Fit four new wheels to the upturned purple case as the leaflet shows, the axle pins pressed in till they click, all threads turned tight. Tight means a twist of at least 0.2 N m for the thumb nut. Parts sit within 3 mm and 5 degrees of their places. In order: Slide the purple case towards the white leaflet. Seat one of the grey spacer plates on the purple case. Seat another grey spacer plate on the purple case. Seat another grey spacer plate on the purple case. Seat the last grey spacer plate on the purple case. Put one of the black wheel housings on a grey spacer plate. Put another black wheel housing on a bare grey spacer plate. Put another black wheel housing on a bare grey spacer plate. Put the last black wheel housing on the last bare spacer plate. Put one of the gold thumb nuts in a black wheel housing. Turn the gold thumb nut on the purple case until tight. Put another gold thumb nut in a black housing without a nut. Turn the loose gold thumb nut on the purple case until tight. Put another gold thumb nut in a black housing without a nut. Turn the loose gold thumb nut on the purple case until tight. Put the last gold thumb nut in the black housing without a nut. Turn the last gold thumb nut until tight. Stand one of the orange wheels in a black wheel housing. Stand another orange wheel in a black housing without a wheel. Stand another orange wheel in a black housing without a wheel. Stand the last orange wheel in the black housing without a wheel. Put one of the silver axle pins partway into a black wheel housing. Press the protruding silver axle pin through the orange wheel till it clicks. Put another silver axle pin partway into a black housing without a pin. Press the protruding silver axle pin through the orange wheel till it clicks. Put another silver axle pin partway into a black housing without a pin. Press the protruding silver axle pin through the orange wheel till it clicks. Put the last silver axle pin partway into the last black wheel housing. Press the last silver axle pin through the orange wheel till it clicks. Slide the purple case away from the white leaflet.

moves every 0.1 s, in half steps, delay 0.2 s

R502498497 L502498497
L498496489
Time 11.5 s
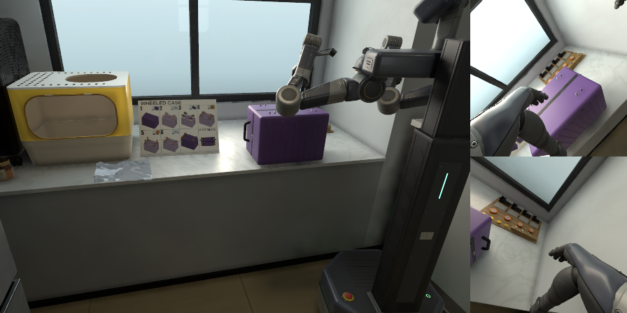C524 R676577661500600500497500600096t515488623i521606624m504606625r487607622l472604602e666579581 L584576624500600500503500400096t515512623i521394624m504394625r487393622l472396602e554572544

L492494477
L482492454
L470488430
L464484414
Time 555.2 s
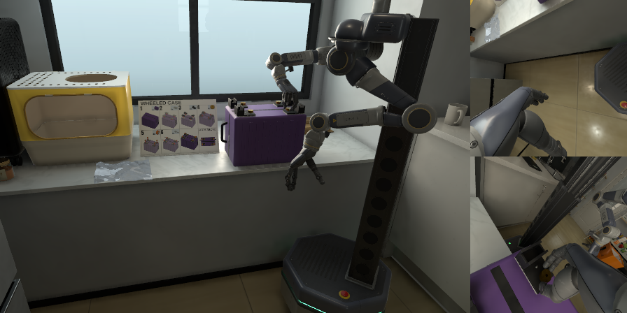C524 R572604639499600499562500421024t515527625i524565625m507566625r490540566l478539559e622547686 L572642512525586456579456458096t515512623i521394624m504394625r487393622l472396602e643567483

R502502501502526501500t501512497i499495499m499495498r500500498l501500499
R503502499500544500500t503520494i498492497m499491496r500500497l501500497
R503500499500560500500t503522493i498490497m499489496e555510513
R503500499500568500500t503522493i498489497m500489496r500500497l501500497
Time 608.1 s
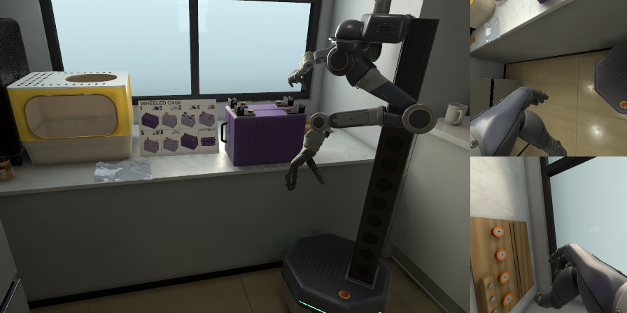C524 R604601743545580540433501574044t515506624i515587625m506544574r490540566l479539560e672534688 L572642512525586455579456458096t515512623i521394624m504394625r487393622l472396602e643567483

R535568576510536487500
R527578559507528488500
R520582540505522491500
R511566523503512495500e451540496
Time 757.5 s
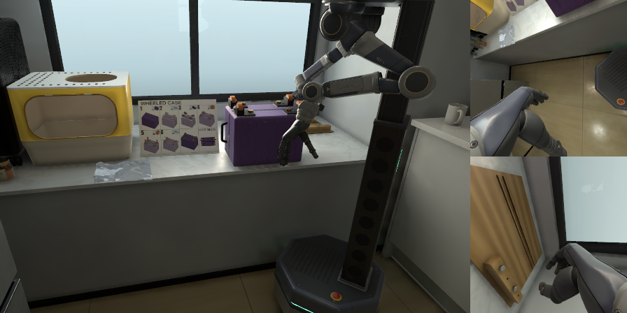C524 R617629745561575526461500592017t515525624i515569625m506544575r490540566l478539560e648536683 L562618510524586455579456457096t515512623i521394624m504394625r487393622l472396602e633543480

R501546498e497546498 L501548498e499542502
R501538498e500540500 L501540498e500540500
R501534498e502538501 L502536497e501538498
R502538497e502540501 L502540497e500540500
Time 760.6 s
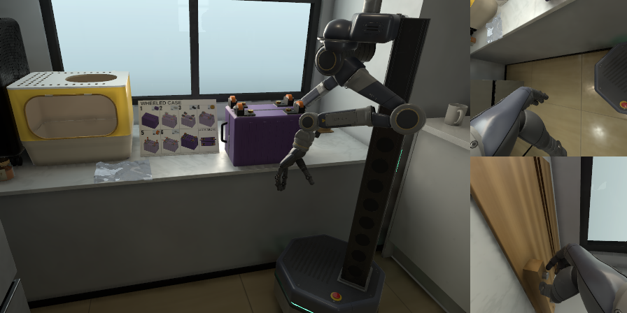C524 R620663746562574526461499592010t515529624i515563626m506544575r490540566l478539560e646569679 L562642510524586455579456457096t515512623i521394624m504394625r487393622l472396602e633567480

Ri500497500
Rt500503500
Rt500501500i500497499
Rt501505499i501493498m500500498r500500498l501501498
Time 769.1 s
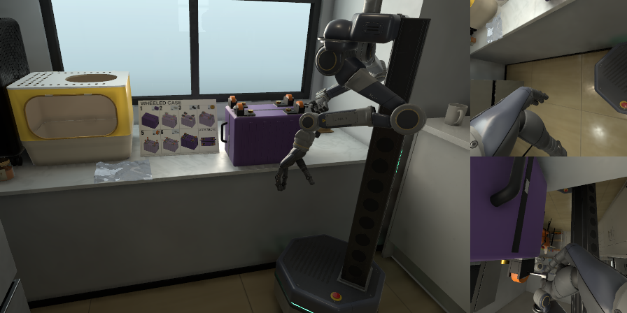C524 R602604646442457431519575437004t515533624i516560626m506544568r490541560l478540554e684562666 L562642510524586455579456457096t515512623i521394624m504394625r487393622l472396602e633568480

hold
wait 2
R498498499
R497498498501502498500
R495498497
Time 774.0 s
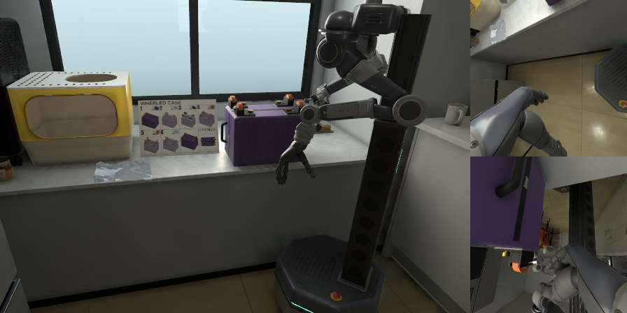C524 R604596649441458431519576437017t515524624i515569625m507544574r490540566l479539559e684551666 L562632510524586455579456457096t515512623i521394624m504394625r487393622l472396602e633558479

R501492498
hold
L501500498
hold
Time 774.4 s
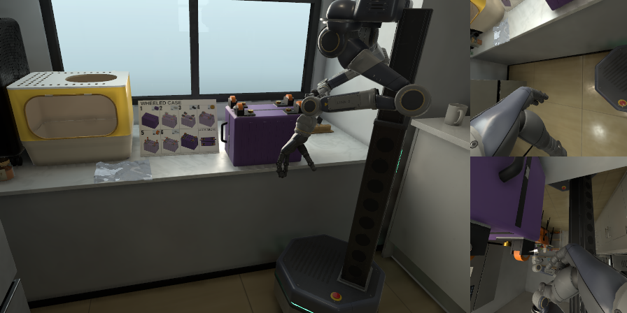C524 R604592649441458431519576437017t515524624i515569625m507544574r490540566l479539559e684548666 L562628510524586455579456457096t515512623i521394624m504394625r487393622l472396602e633554480

hold
R497498498501496494500t500491500i499509500
R494496499503492488500t500483500i499517500
R491494499507488476500t500476500i500523500
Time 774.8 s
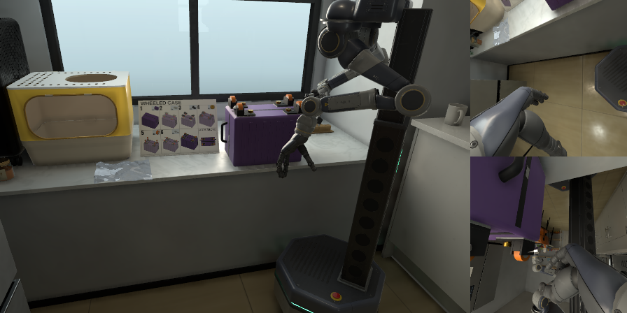C524 R604592649441458431520576437018t515524624i515569625m507544574r490540566l479539559e683547667 L562628510524586455579456457096t515512623i521394624m504394625r487393622l472396602e633554480

R488494500511484467500
R484492500515480460500
R482490499518478457500
R480490498519478456500i500501500
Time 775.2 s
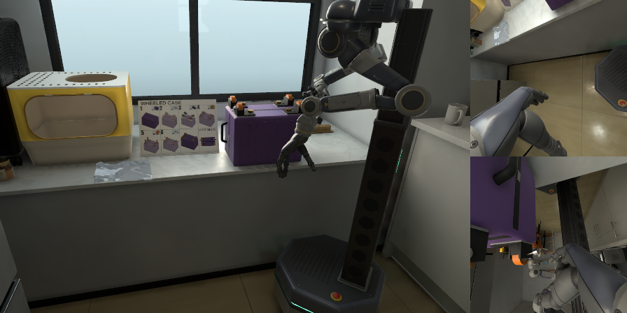C524 R602591649442474423541573445053t515500624i515593625m507544574r490540566l479539559e678539675 L562628510524586455579456457096t515512623i521394624m504394625r487393622l472396602e633554480

R479490499522478455500e429438549
R480492498524478456500
R480492498525478459500
R479490497525478462500
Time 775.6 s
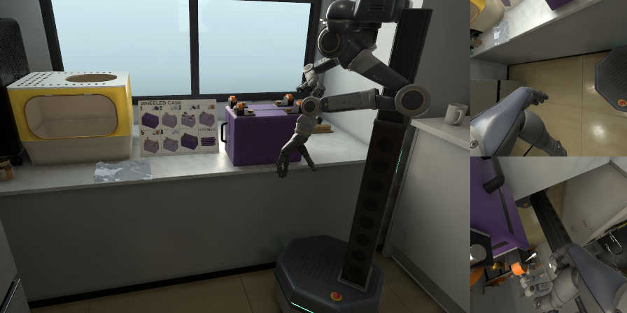C524 R598591649453506412572561466056t515499624i515595625m507544574r490540566l479539559e663526685 L562628510524586455579456457096t515512623i521394624m504394625r487393622l472396602e633554480

R480490495527478463500
R480492495530476462500
R478492494532476461500e399454505
R476492493533478464500e395454496
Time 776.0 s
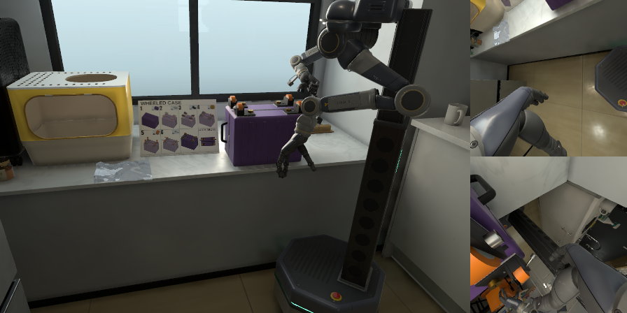C524 R595590648474535410591541490056t515499624i515595625m507544574r490540566l479539559e644517689 L562628510524586455579456457096t515512623i521394624m504394625r487393622l472396602e633554480

R478492494534478467500e402464488
R481492493534480471500
R484494493530482476500 L501498498
R490496494522486483500
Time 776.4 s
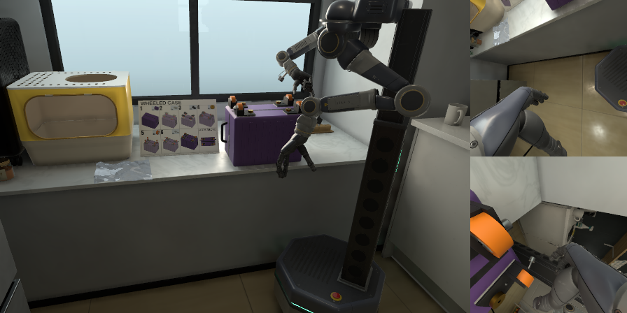C524 R590590648502560420598514514056t515499624i515595625m507544574r490540566l479539559e623509687 L562628510524586455579456457096t515512623i521394624m504394625r487393622l472396602e633554480

R495496497513492489500
R499498497508496495500
hold
hold
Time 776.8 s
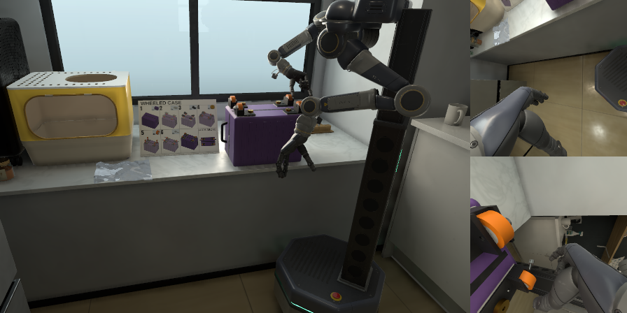C524 R589589647516570431597500523056t515499624i515595625m507544574r490540566l479539559e614507684 L562628510524586455579456457096t515512623i521394624m504394625r487393622l472396602e633554480

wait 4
R503500499
hold
hold
hold
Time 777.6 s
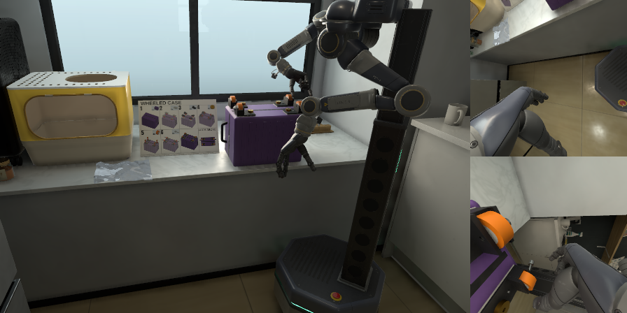C524 R589589647517571431597500524056t515499624i515595625m507544574r490540566l479539559e614507684 L562628510524586455579456457096t515512623i521394624m504394625r487393622l472396602e633554480

R503508495
R504520493
R505532491
R503538490
R503538490500500500500
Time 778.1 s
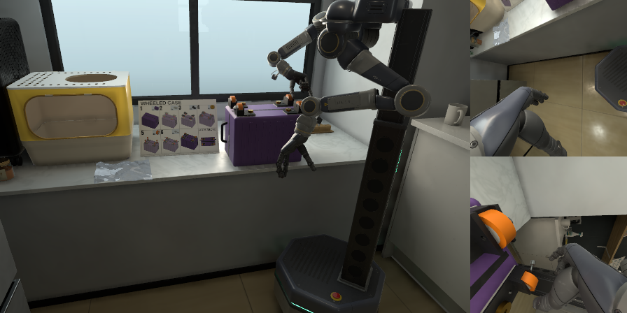C524 R589592647517571431597500524056t515499624i515595625m507544574r490540566l479539559e614510685 L562628510524586455579456457096t515512623i521394624m504394625r487393622l472396602e633554480

R504532493e486520496
R504524493
R502518492
R501514494
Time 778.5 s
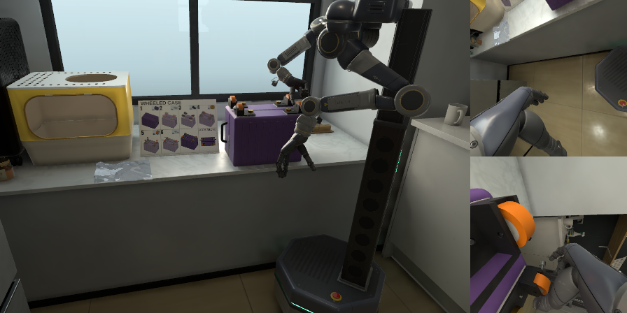C524 R590601645517570431597500524056t515499624i515595625m507544574r490540566l479539559e612515684 L562628510524586455579456457096t515512623i521394624m504394625r487393622l472396602e633553480

R502510497
hold
hold
hold
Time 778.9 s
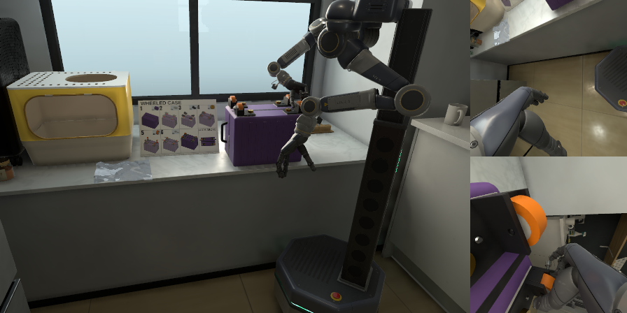C524 R590603644517570431597500524056t515499624i515595625m507544574r490540566l479539559e611516684 L562628510524586455579456457096t515512623i521394624m504394625r487393622l472396602e633554480

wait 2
Rt500510500i500490500
Rt500513500i500487500
R501500498t500513500i500487500
Rt500501500i500496500
Rt501509500i501493500m500500499r500500499
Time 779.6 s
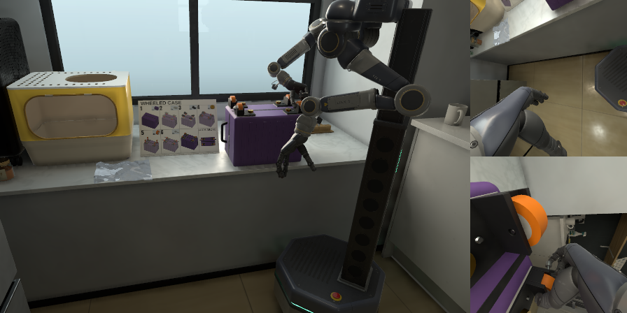C524 R590603644517570431597500524042t515507624i515584625m507544574r490540566l479539559e611516684 L562628510524586455579456457096t515512623i521394624m504394625r487393622l472396602e633554480

Rt502522498i502480498m500500497r500500497l500500498
Rt503536494i503468493
Rt503538492i503467492m500500497r500500497l501500497
Rt503542490i504465490m500500497r500500497l501501498
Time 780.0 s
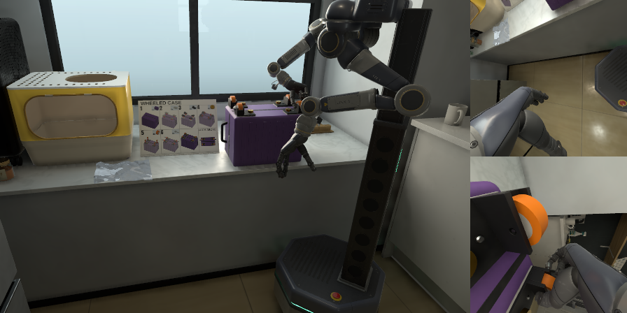C524 R590603644517570431597500523037t515509624i515578625m507544572r490540563l479539558e611516684 L562628510524586455579456457096t515512623i521394624m504394625r487393622l472396602e633554480

Rm500500497r500500497l501501498
Rt503540489i504474491m500500497r500500497l500500498
Rt503540488i502481493m500500497r500500497l500500498
Rt503538489m500500497l500500498
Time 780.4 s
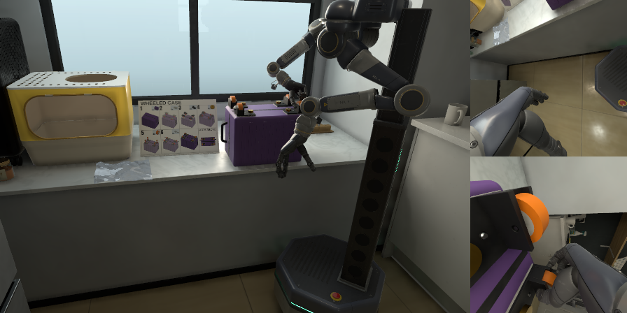C524 R589603644516570431597500523027t515514624i517566624m507544568r490540560l479540555e611517684 L562628510524586455579456457096t515512623i521394624m504394625r487393622l472396602e633553480

Rt503536490m500500497r500501498l500501498
R509498501t503537490m500500497l500501498
R507498500
R505498499t503538489i503478493m500501498r500501499l500501499
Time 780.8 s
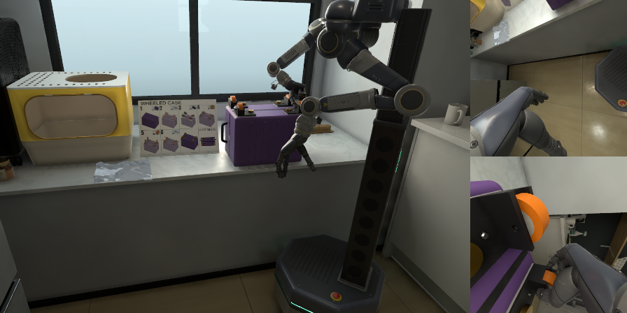C524 R589603644516571431597500523027t515515624i515568624m507544564r490541558l478541552e611516684 L562628510524586455579456457096t515512623i521394624m504394625r487393622l472396602e633553480

R504496498
R502496497
R502496497i504477492r499501499
R500496496
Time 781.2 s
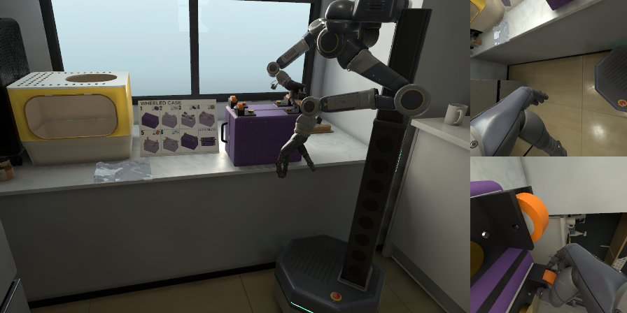C524 R588603644517571431597500523026t515516624i515570625m507545562r490542557l478542551e610517684 L562628510524586455579456457096t515512623i521394624m504394625r487393622l472396602e633553480

R499496495t503535490r499501499
R499496495
R497496493t502533490i503473491
R497496493
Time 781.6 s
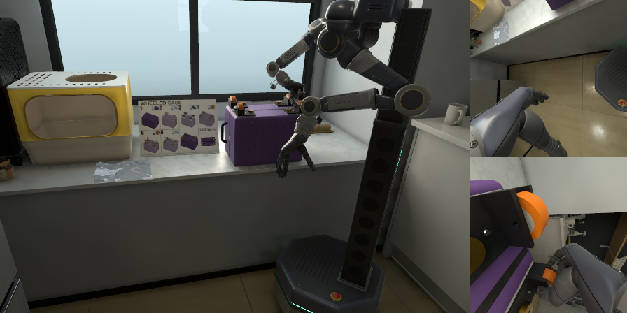C524 R588603643517571431597499524025t517518624i517572625m507545562r489542556l478542551e610517683 L562628510524586455579456457096t515512623i521394624m504394625r487393622l472396602e633553480

R496496495
hold
hold
Rt500531490i501470489r500501500
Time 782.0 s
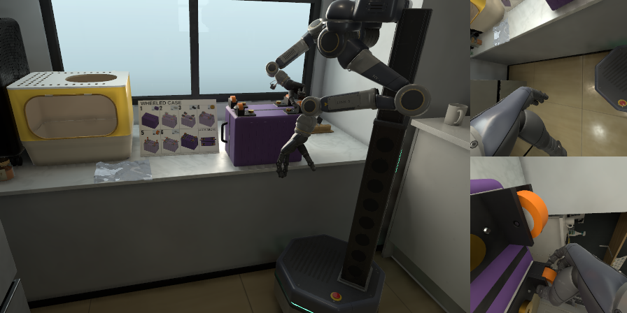C524 R588603643517571431597499524025t518520624i519573625m507545562r489542556l478542551e609517683 L562628510524586455579456457096t515512623i521394624m504394625r487393622l472396602e633553480

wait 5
Rt500516497i500484497
Rt500499500i500499500
Rt500498500i500501500
R499496495t500497500i501502500
R500498496502500501500t500497500i501502500
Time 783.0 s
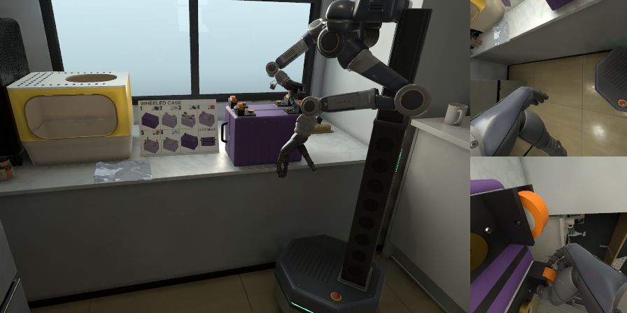C524 R587603643517570431597499524027t517518624i517576626m507545562r490543556l478542551e609517683 L562628510524586455579456457096t515512623i521394624m504394625r487393622l472396602e633553480

R499498497t500491500i500507500m500499503r500499502l500499501
R500496500t499492500i498509500m500499506r500500504l501498505
R501490503498500499500t498495500i497507500r500499504l500499503
R501480505t498499500i498501500m500500506r501497504l501498503
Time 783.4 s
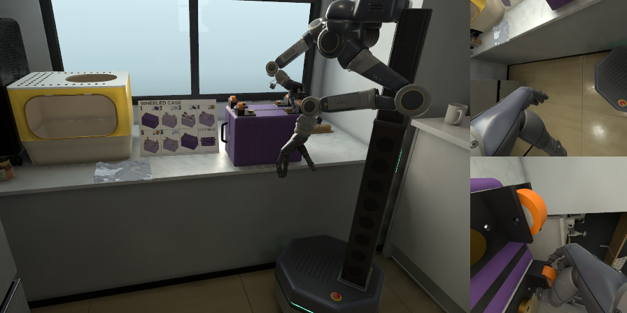C524 R587602643517571432597500524038t517511624i517583626m507544565r490542558l478541553e609516683 L562628510524586455579456457096t515512623i521394624m504394625r487393622l472396602e633554480

R499468509i499498500m500500506r500498504l501498503
R500456512r500499505
R499450513e509464501
R498460511l500500501e507468500
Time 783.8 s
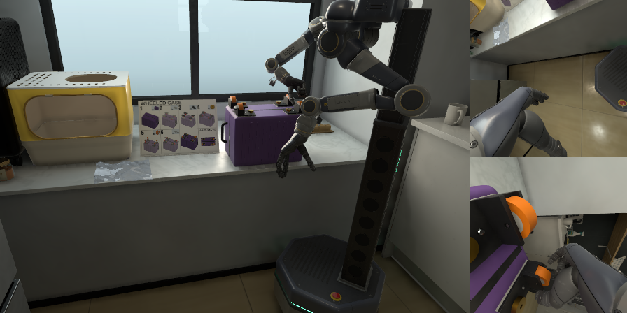C524 R587596645517570431597499524039t515510624i515584626m507544573r490540564l479538557e611513684 L562628510524586455579456457096t515512623i521394624m504394625r487393622l472396602e633554480

R499474506m500500501r500500501l500500501
R501486503
Rl500501501
hold
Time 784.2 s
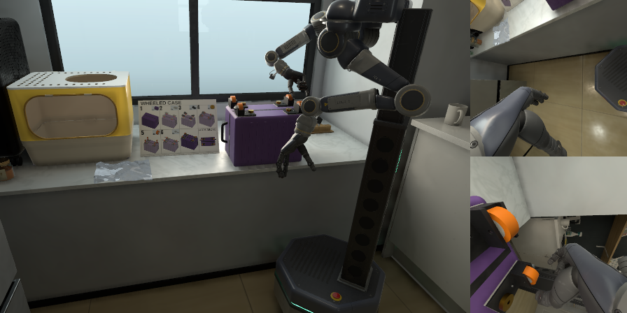C524 R586589647518570431597499524039t515510624i515583626m507544574r490540566l479538558e612508684 L562628510524586455579456457096t515512623i521394624m504394625r487393622l472396602e633554480

hold
R506502513500496500500t500508500i500492500
R515506534502492501500t500512500i500489500
R523514563503486502500t500511500i500488500
R532520587506480501500t500508500i500494500e510500503
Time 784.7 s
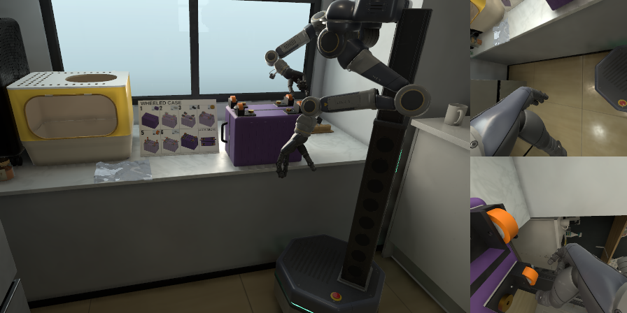C524 R587590649519570432597499526033t515514624i515579626m507544574r490540566l478539559e612508684 L562628510524586455579456457096t515512623i521394624m504394625r487393622l472396602e633554480

R537524599506476501500t500502500i500496500e508498502
R538524604506474501500t500502500e510502503
R540526605507474504500t500502500i500495499e511502504
R542528604507472504500t501509498i501489497m500500497r500500498l501500498e516502505
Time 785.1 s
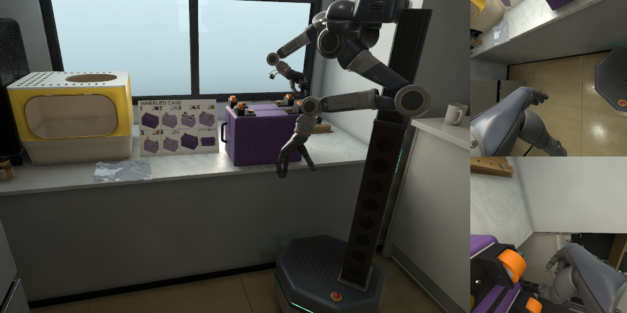C524 R594594668528573437592499540020t515523624i515570626m507544574r490540566l478539559e615509685 L562628510524586455579456457096t515512623i521394624m504394625r487393622l472396602e633554480

R541528606509470505500t500501500i500501500m499500500r500500501l501500500e518506506
R541528606509470505500r500500501e527518509
R544530606509470505500m500500502r500500501e538534514
R545532604508468507500l500500501e547540514
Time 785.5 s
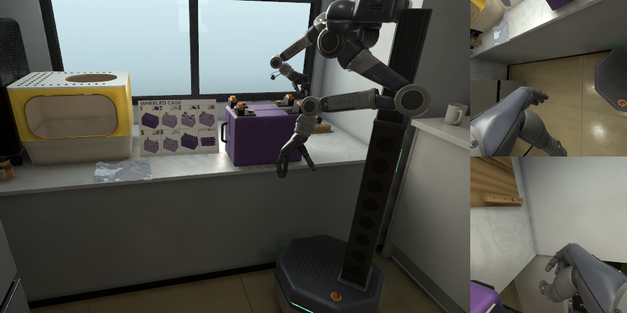C524 R603601692538576448581500558013t515527624i516565625m506544573r490540566l479539558e619511686 L562628510524586455579456457096t515512623i521394624m504394625r487393622l472396602e633554480

R546534602508466507500e552540510 Le500500500
R546534599508466507500e560550508
R547536598507464509500e567554505
R550538595508462510500e570548500
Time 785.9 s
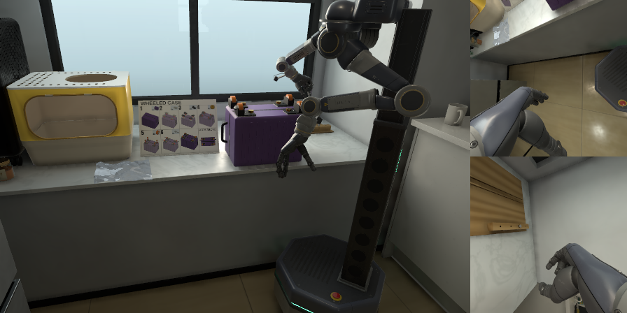C524 R613608716545580461565500576017t515524624i515569626m506544575r490540566l479539560e631520689 L562628510524586455579456457096t515512623i521394624m504394625r487393622l472396602e633554480

R553540590507460511500e568534496
R556542582507458511500e564524494
R561546574506454513500e576526489
R563546566506452513500e585526483
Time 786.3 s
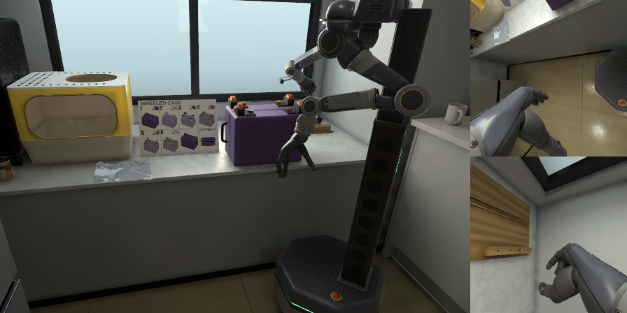C524 R625617737549584477542501591017t515524624i515569626m506544575r490540566l479539560e644528688 L562628510524586455579456457096t515512623i521394624m504394625r487393622l472396602e633553480

R564546550503454514500e590530474
R561544534502456513500e582526472
R547532519503466511500e569522471
R529518506502478508500e549522476
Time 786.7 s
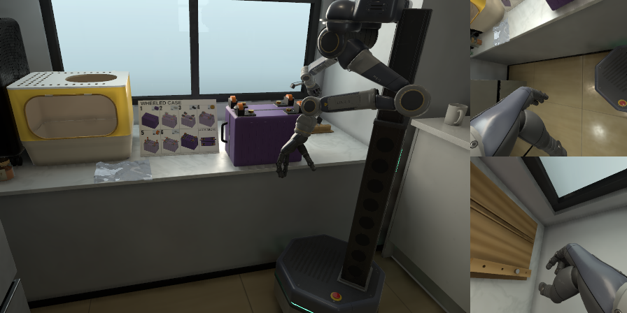C524 R638627751546589495510501600017t515524624i515569626m506544575r490540566l479539560e662534684 L562628510524586455579456457096t515512623i521394624m504394625r487393622l472396602e633554480

R512508500e525514485
hold
R500498500502498501500
hold
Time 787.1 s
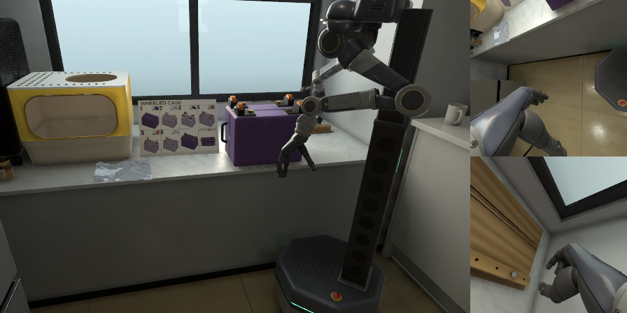C524 R644631753543590501496501600017t515524624i515569626m506544575r490540566l479539560e668537680 L562628510524586455579456457096t515512623i521394624m504394625r487393622l472396602e633554480

hold
hold
R499498497
R498498496
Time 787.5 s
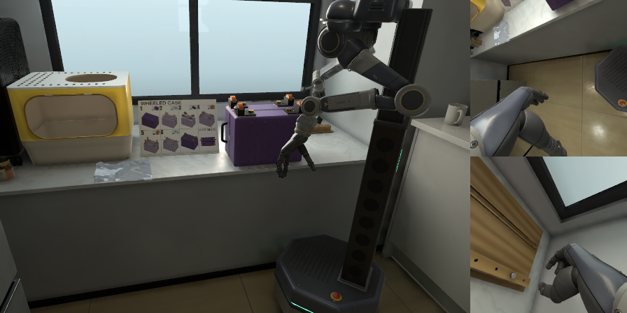C524 R644631754542591502495500600017t515524624i515569626m506544575r490540566l479539560e668537680 L562628510524586455579456457096t515512623i521394624m504394625r487393622l472396602e633554480

hold
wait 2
R499502497 L501506498
R499516497e497518501 L501518498e500518500
R499532497e499536502 L499534497e500536500
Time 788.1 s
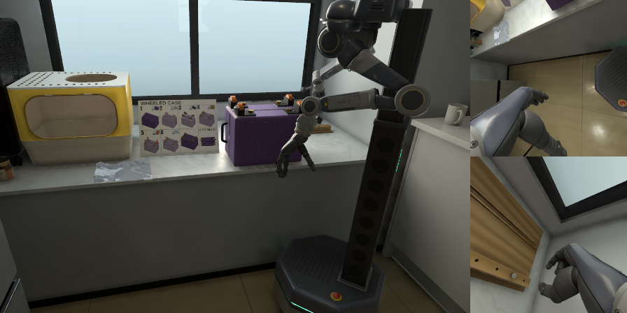C524 R644631753542591502495500600017t515524624i515569626m506544575r490540566l479539560e668537680 L562628510524586455579456457096t515512623i521394624m504394625r487393622l472396602e633554480

R501544498e500546500 L499546497e500544500
R500544500e498548499 L499548497e500544500
R499542497e497544501 L501544498e500542500
R499530497e502536501 L501532498e501538498
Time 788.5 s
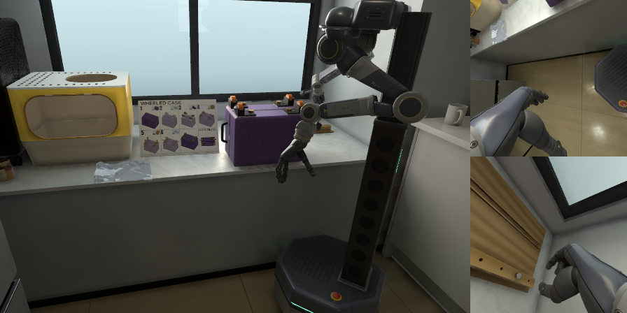C524 R644640754542591502495500600017t515524624i515569626m506544575r490540566l479539560e668547680 L562638510524586455579456457096t515512623i521394624m504394625r487393622l472396602e633562480

R501512498 L499516497e501524498
L499504497
hold
hold
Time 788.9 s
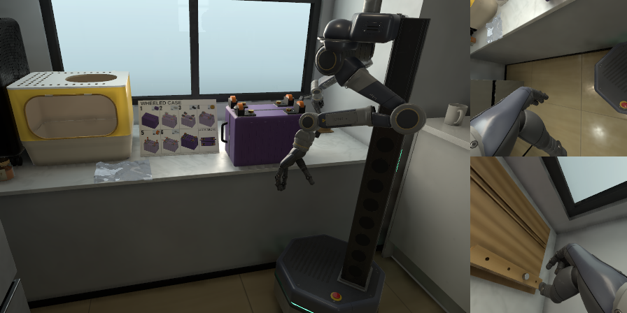C524 R644645754542591502495500600017t515524624i515569626m506544575r490540566l479539560e669551680 L562642510524586455579456457096t515512623i521394624m504394625r487393622l472396602e633568480

hold
R499510497
R501522498
R502534497
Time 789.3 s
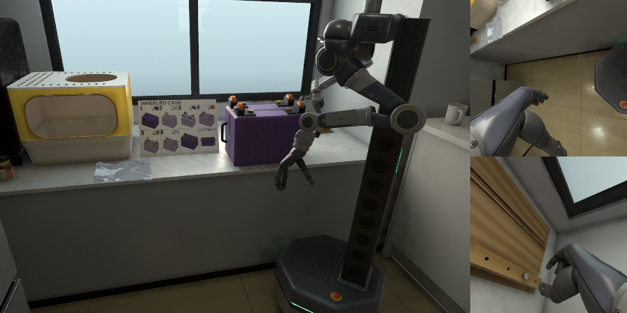C524 R644645754542591502495500600017t515524624i515569626m506544575r490540566l479539560e668552680 L562642510524586455579456457096t515512623i521394624m504394625r487393622l472396602e633568480

R504540498
R504544498
R504542498503502499500e476528497
R504538498e479522497
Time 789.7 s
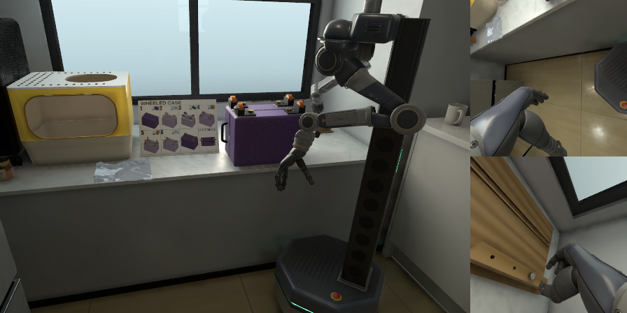C524 R644653753542591502495500600017t515524624i515569626m506544575r490540566l479539560e665558679 L562642510524586455579456457096t515512623i521394624m504394625r487393622l472396602e633568480

R504530498500500500500
R504522498
R503514499
hold
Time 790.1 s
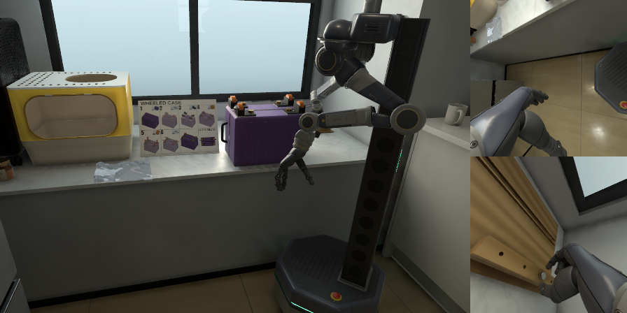C524 R645662753542591502496500600017t515524624i515569626m506544575r490540566l479539560e661563679 L562642510524586455579456457096t515512623i521394624m504394625r487393622l472396602e633568480

R501500498
hold
hold
hold
R499496497t500505500i500495500
